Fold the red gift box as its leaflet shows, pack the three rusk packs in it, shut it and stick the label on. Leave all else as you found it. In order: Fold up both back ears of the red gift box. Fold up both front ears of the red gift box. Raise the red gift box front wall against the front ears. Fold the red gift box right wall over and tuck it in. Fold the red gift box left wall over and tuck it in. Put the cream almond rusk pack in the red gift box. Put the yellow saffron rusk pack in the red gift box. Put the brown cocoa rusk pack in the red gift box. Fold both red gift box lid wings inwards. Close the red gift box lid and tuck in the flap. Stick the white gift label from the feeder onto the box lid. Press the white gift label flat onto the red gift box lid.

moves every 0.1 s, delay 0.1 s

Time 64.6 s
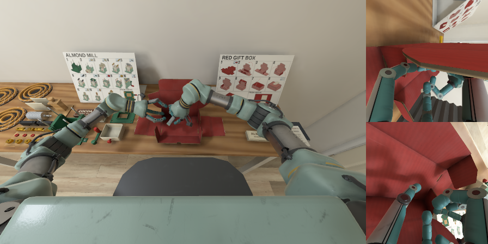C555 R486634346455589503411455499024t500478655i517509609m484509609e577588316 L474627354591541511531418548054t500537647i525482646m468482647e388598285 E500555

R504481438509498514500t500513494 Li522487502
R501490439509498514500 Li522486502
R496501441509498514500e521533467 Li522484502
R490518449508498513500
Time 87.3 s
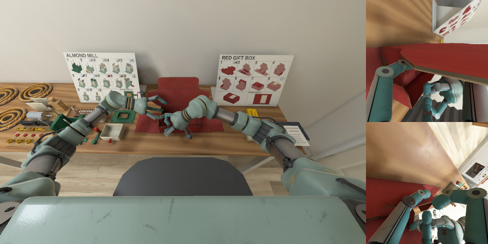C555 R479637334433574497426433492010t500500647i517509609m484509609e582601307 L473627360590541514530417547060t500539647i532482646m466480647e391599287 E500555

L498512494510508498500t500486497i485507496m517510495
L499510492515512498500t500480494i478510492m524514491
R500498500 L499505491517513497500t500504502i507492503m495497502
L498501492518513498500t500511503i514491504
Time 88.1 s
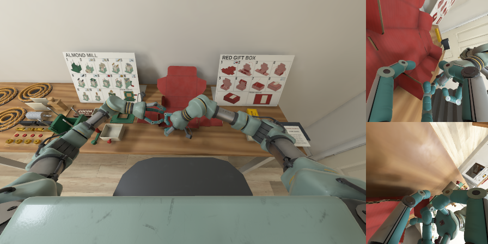C555 R479637333433574497426433491010t500500647i517509609m484509609e582600306 L472631354594534506534406508056t500536647i531482647m468483647e392603284 E500555

hold
Lm500498500
Lm501497500
hold
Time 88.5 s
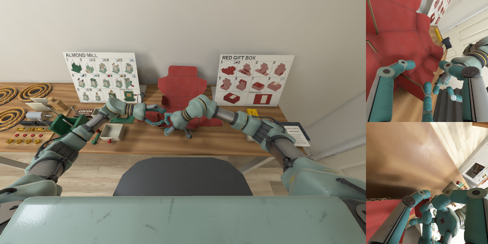C555 R479637334433574497426433491010t500500647i517509609m484509609e582601307 L472632354593534509534406502057t500536647i531482647m468483647e392603283 E500555

hold
Lm501497500
R502499499
R503498499
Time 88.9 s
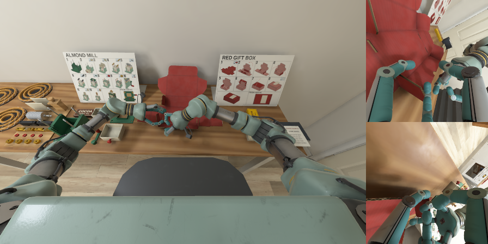C555 R479637334433574497426433491010t500500647i517509609m484509609e582601307 L472632354593535509535406502057t500536647i531482647m468482647e392603283 E500555

Lm502497500
hold
R501499499
hold
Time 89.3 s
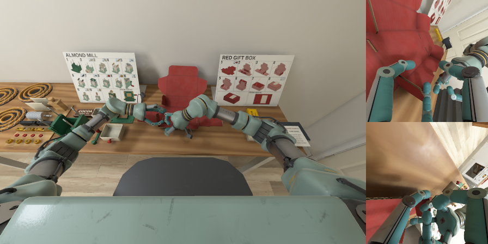C555 R479637334433574497426433491010t500500647i517509609m484509609e583600306 L472632354593535509535406502057t500536647i531482647m468481647e392603283 E500555

hold
R503490500499505494500 L501487499m501499500
R505481504499509488500 L501474499
R511477515499511484500 L501463500
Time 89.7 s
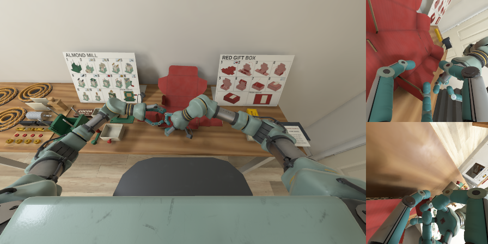C555 R480636334436576498424436494010t500500647i517509609m484509609e582598309 L472630354593535509535406502057t500536647i531482647m469480647e391602283 E500555

R517482527499509485500 L500462499500499500500m500501500
R523490539498506487500 L498467500495497500500m499502500
R526497544498504489500 L496474500489494501500
R526507543498503491500 L494484501482491502500
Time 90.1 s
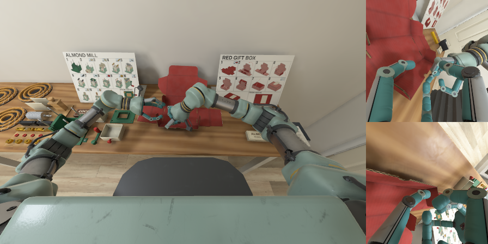C555 R486631344450587503413450503010t500500647i517509609m484509609e580587315 L471618354593535510535406506057t500536647i531482647m469481647e387597284 E500555

R524518536499502493500 L492491502477489503500
R518530521499501495500 L490496502473487503500
R512537506 L490497502472486503500
R506535493 L490498502472486504500e498491505
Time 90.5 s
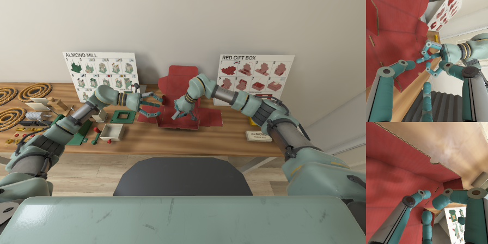C555 R493638356458591502410458506010t500500647i517509609m484509609e578587316 L468616355590541512534413536057t500536647i531482647m468482647e384593284 E500555

R504526486501500500500 L490497503472486504500
R503514481 L490498503472487504500
R504506477 L489498503472486504500
R505500475 L489498503472486504500
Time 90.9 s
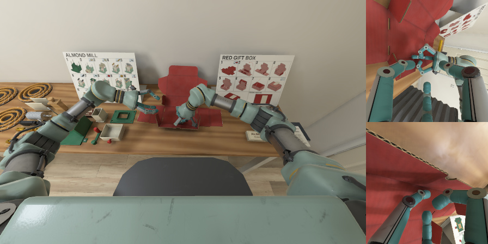C555 R495647351458591502409458506010t500500647i517509609m484509609e580592313 L464616357587549511529433568057t500536647i531482647m468482647e383589286 E500555

R507499474 L489497503472486504500
R508499473e515502493 L490497503472486503500
R508499474t500498501 L490497503472486504500
R508499474 L490498503472486504500
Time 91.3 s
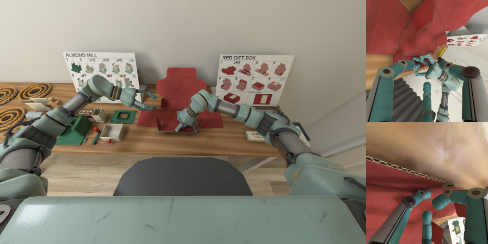C555 R497648343458591503409458506011t500501646i517509609m484509609e586593310 L460616358583555508517462591057t500536647i531482647m468482647e383585289 E500555

R508499475 L490498503472487504500
R507499479 L490498503472487503500
R504499485 L490497503474487503500
R494496501500499500500t500497501 L494498502482491503500
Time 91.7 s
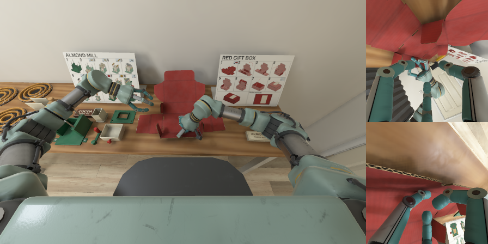C555 R499647335458591503410458506010t500501646i517509609m484509609e590594307 L456616359580560501502495600057t500536647i531482647m468482647e384581293 E500555

R484494517500498500500
R475491529500497500500t500498501
R474491532500497500500t500501500 L500498499500500500500
R474494531500497500500
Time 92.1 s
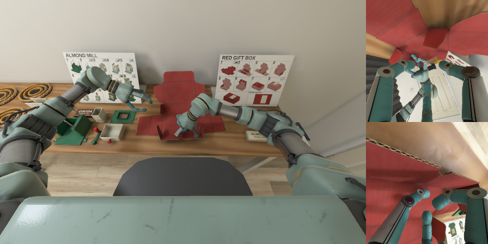C555 R493646341458591501409458504011t500498647i517509609m484509609e581592312 L454616360579562498497507600057t500536647i531482647m468482647e385580294 E500555

R477498528
R482505522
R487511516
R494515508
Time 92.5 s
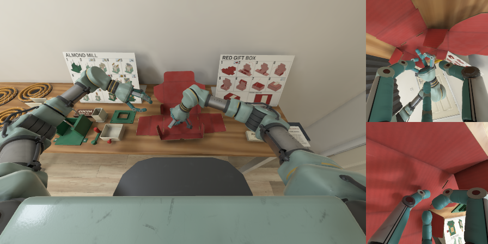C555 R486646349458591500409458502010t500500647i517509609m484509609e573590315 L454615360579561498497507600057t500536647i531482647m468482647e385580294 E500555

R498516503
R501511499
L501499499
Rt500495503
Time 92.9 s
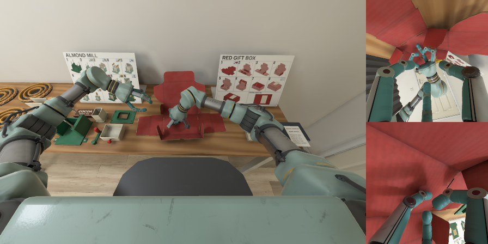C555 R484650352458591500409458502013t500505644i517509609m484509609e569592315 L454615360579562498497507600057t500536647i531482647m468482647e385580294 E500555

R500504498500500500500t500493504
Rt500492505
Rt500491505
R500503498t500490506
Rt500488506
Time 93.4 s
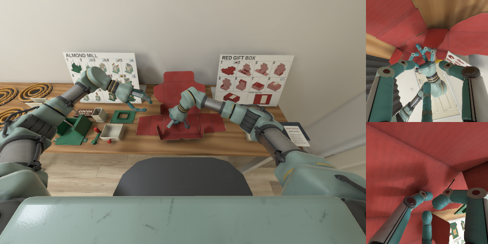C555 R484650352457590501410457502013t500504644i517509609m484509609e569593315 L454615360579561498497507600057t500536647i531482647m468482647e385580294 E500555

Rt500487507
Rt500487507
Rt500486507
Rt500486507
Rt500485508
Rt500485508
Rt500484508 L501501508500498502500t500503500i503499500m498499500
L502505523501496504500
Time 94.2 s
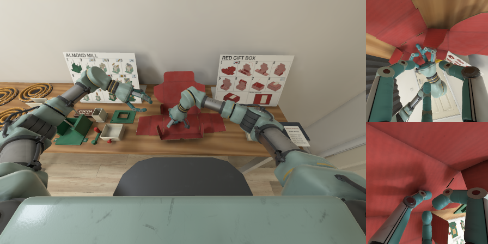C555 R484650352457590501410457501012t500503645i517509609m484509609e569592315 L454615360579561498497507600057t500537647i531482647m468482647e385580294 E500555

Rt500483508 L507508534507497505500t500502500i502499500
L514508535516502504500
Rt500482508 L521505526525509502500
L524501516530513501500
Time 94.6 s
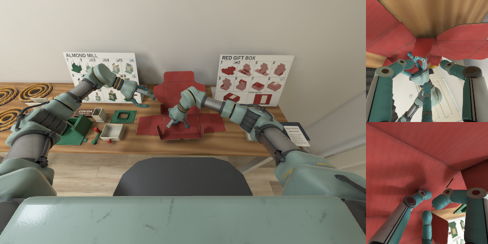C555 R484650352457590501410457501011t500503646i517509609m484509609e569592315 L458618372576565507497492600062t500539647i534481647m466481647e392580301 E500555

Rt500481508 L525498508532515500500
L524497504532516499500
Rt500480508 L525497503531516498500
L525498503531516498500
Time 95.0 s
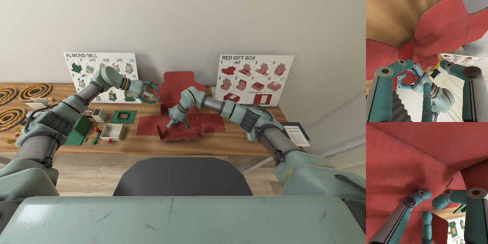C555 R484650353457590501410457501011t500502646i517509609m484509609e569592315 L466618375579560517516455588062t500539647i534481647m466481647e394585300 E500555

L524500504528515499500
Rt500480508 L520504504524512499500
L514511505516508499500
L509517505509504499500
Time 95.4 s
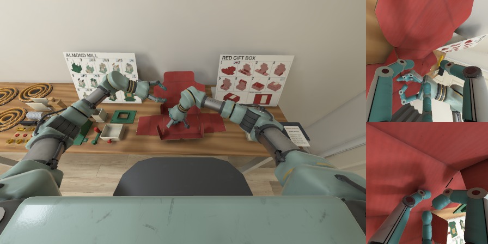C555 R484650352457590501410457501010t500501646i517509609m484509609e569592315 L473619377582553521527431567062t500539647i534481647m466481647e397589300 E500555

Rt500480509 L504521506
L503523505
L502520502
L503514497
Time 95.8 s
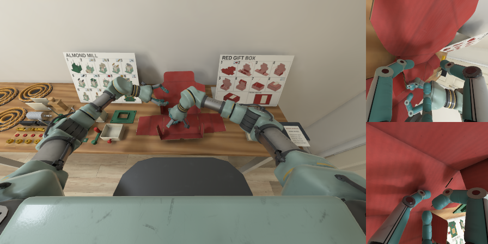C555 R484649352457590501410457501010t500501646i517509609m484509609e569592315 L474626379583552522528429564062t500539647i534481647m466481647e400592300 E500555

Rt500479509 L503506490501501500500
L502498484503503498500
L502493481505505497500
L502491478505506496500
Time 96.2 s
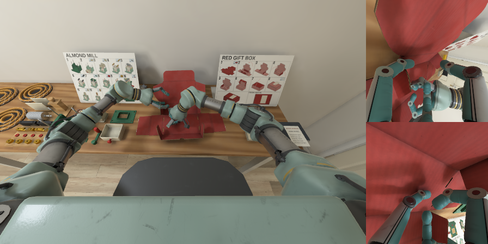C555 R484649352457590501410457501010t500501647i517509609m484509609e569592315 L475628376584550521528427562062t500539647i534482647m466481647e400595299 E500555

Rt500478508 L502492478504506497500
L502493477503505497500i499497500
L502496477503505497500
L501498476503504497500i498496499
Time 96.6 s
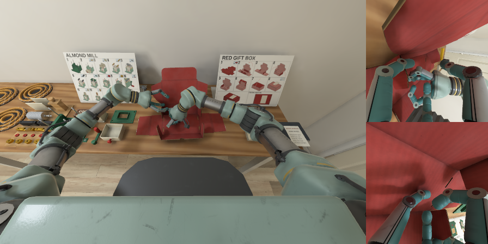C555 R484649352457590501410457501010t500500646i517509609m484509609e569592315 L475625368587546518530422555062t500539647i535483647m466481647e395597293 E500555

L501500476503504497500
L501502476503504497500i499495500
L501506478503505497500i500494500
L501511481502504498500i500494501
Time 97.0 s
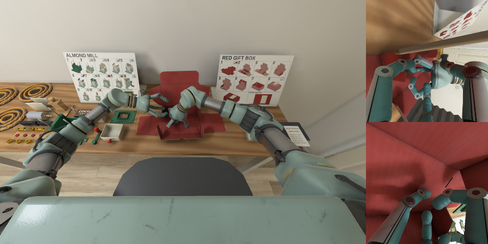C555 R484649353457590501410457501010t500500646i517509609m484509609e569592316 L476626361589543516530419551061t500539647i533483646m466481647e392598289 E500555

L501512486
L501509492500501499500i502493501
Li503489501
Li504488502
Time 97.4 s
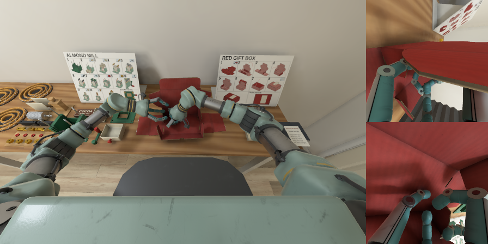C555 R484649353457590501410457501010t500500646i517509609m484509609e569592316 L475628357590541514530417547058t500539647i531487645m466481647e391600285 E500555

Li505486502
Li506485502
R506497498499499499500 Li506484502
R510476497499496501500t500479508 Li507483502
R517457494500495503500 Li507482502
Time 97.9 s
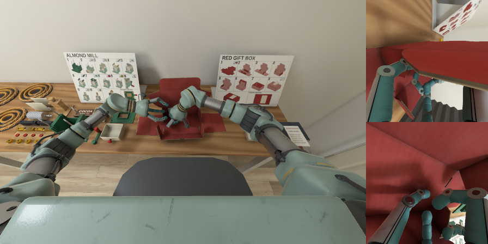C555 R485647352457590500410457500015t500492650i517509609m484509609e571591316 L475628357590540514530417547058t500539647i531487646m466481647e391600285 E500555

R523446489502495506500t500485505 Li508481502
R531448480504497508500t500509497 Li509480502
R538456472505498510500t500518494 Li510479502
R543464467506500511500t500516494 Li510479501
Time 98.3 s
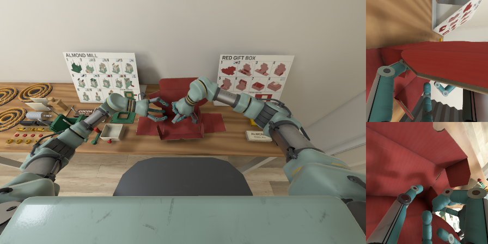C555 R492632348451587500413451495019t500485653i517509609m484509609e581586316 L475627356590541514530417547059t500539647i531485646m466481647e390600285 E500555

R546471465506501512500t500511495 Li510478501
R547480464506502512500e564505457 Li510478500
R548492464507502511500 Li511477500
R547503464507502510500 Li511477500
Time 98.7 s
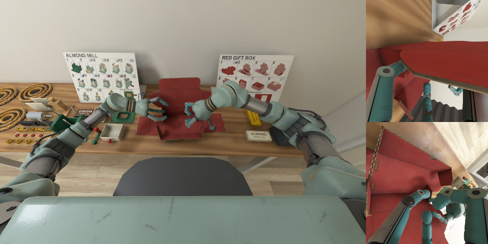C555 R510622335438578509422438491010t500500647i517509609m484509609e609587300 L475627357590541515530417547060t500539647i532484646m466481647e390600285 E500555

R546512465508502509500 Li511476500
R540519472507502508500 Li511476500
R530526483505501506500 Li512476500
R517525496503501503500 Li512476500
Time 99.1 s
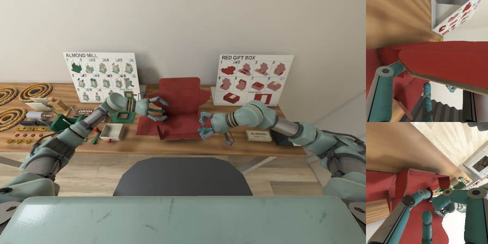C555 R524627325431570517428432487010t500500647i517509609m484509609e625590280 L475626357590541515530417547061t500539647i533482646m466481647e390600286 E500555

R507520505
R501511511500500500500 Li512476500
R499504514498499500500
R498498516496498500500 Li512475499
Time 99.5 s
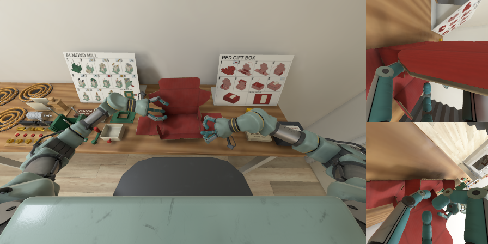C555 R526633328430569517429431487010t500500647i517509609m484509609e625592278 L475626357590541515530417547061t500539647i533482647m466481647e390600286 E500555

R498495517496498500500
R498495517496498500500 Li513475499
R498497517496498500500t500499501
R498498517495498500500 Li513475499
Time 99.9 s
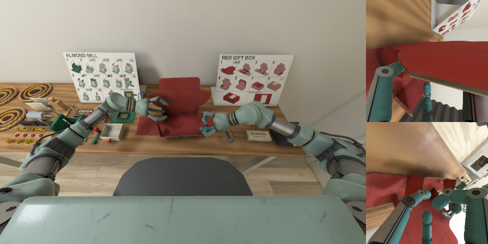C555 R525631334429570512429430489010t500501646i517509609m484509609e622591283 L475626357590541515530417546061t500539647i533482647m466481647e390600286 E500555

R498500517495498500500t500498501e490496517
R498501517495499500500 Li513474499
R498503517496499500500 Li514474499
R498504517496498500500t500496502
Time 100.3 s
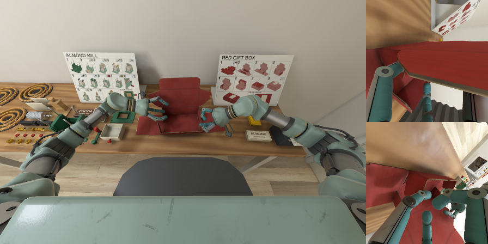C555 R525632340429570506429430492011t500502645i517509609m484509609e618590289 L475626357590541515530417546061t500539647i533481647m466481647e390600286 E500555

R498505517496498500500
R499506513496498500500t500495503
R499505508
R499504502t500494503 Li515474499
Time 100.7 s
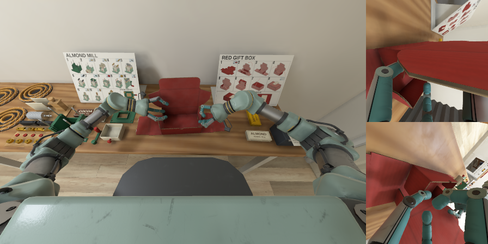C555 R524633345429570502430429493011t500503645i517509609m484509609e615590293 L475626357590540515530417546061t500539647i533481647m466481647e390600286 E500555

hold
Rt500493503
Rt500492504
hold
Rt500491504
R500503499t500491504 L500509497498501500500i515473499
L500509496501502500500
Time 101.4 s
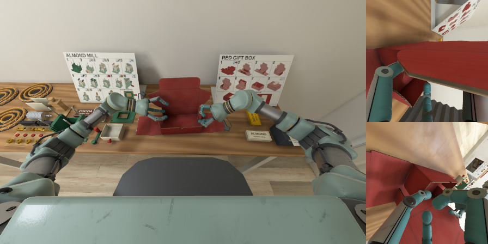C555 R524633345429570502430429493011t500502646i517509609m484509609e614590293 L475626357590540514530416546061t500539647i533481647m466481647e390600286 E500555

Rt500490505 L500510494504504500500
L499510493507505500500i515474498
L499510493509506500500
Rt500490505 L498511493511506501500
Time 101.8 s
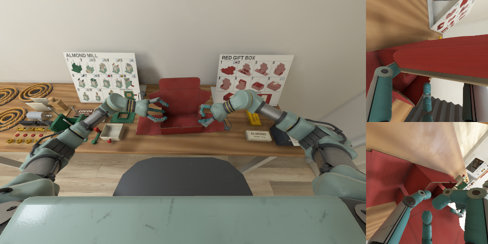C555 R524633345429570502430429493010t500501646i517509609m484509609e614590293 L475627355591540514533412535063t500539647i535479647m466481647e389601285 E500555

L498512493511506501500
Rt500490505 L497513494512506501500
Rt500490504 L497513495511506500500i512477499
L497513496511506500500i511477499
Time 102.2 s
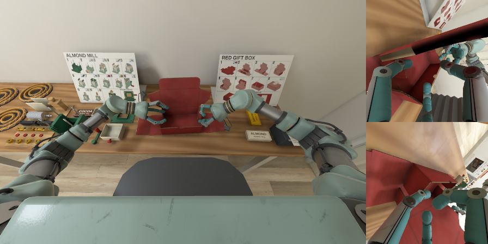C555 R524633346429570502430429493010t500501647i517509609m484509609e614590293 L475628353591539513536408517064t500539647i536479647m466481647e389602283 E500555

Rt500490504 L497513497509506500500i511478499
L498513498508505501500i510478499
L498512499505504501500
Rt500489505 Li510479499m500499500
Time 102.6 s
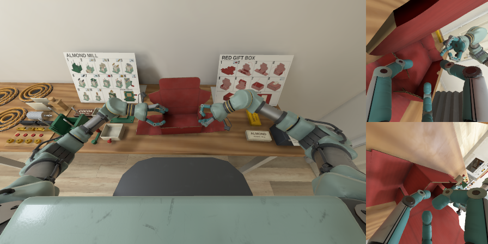C555 R524633346429570502430429493010t500500646i517509609m484509609e614590294 L474629352592537512537407502063t500539647i536479647m466484646e389603282 E500555

Li509479499m500496500
hold
Li508480499m499493500
Lm499493501
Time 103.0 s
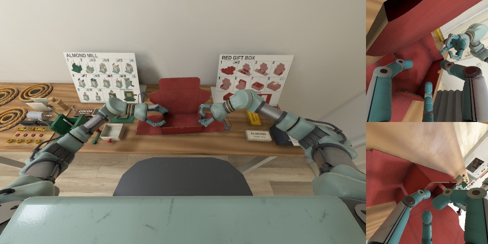C555 R524633346429570502430429493010t500500647i517509609m484509609e614590294 L474629352592538512538407501062t500539647i535479647m467485646e389603282 E500555

L500509501499499499500t500502500i511479499m496490501
L501509501499498499500i511479499m495489501
L501508501499497498500t500502500m495488500
L502509500498497498500m496488500
R499501497 L503509500498497498500m496487500
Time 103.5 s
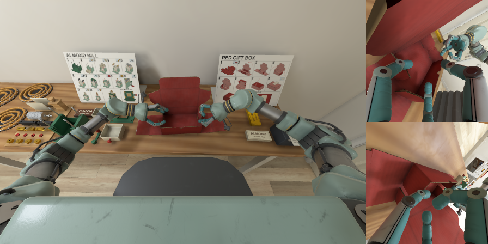C555 R524633346429570502430429493010t500500647i517509609m484509609e614590294 L474629353592536514536407502065t500541647i536478647m465483646e389604282 E500555

R499495497 L503509500498497498500
R502488497499500499500 L503509500499497498500i510481499m495487500
R506481498499500498500t500493503
R519481500499500495500
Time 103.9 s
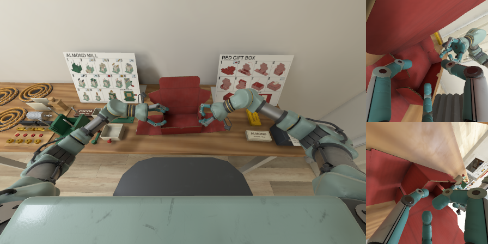C555 R525631345429571501429430493015t500492650i517509609m484509609e615588294 L475628353593534516534406504068t500541647i537477647m464481646e390605280 E500555

R538489501499500492500t500507497 Li509483500m497487501
R554499502498499489500t500509496
R562505502497499487500
R563505503497499487500 Li508484500m499488500
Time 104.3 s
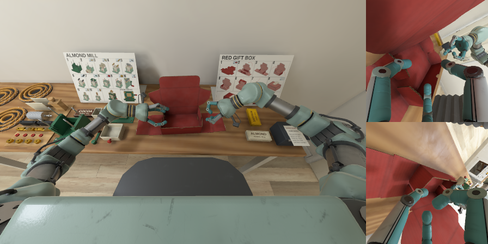C555 R535627345435576501424435494012t500496648i517509609m484509609e620582292 L476628353593534517534406504069t500541647i538477647m462480647e390605280 E500555

R562506503497499486500 L499511500i507485499
R550504502498499489500 Lm500488499
R529502501 Li506486499
R511501500499500497500 Li506486500m500488499
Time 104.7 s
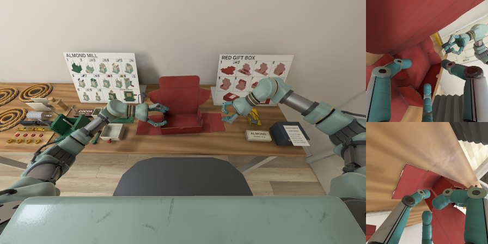C555 R559630347449586497414448495010t500499647i517509609m484509609e626574288 L475628353593534517534406504069t500541647i537477647m463480647e389605281 E500555

Li506486500
R498499500500500499500 Li506487500m499488500
hold
Li506487500m499487500
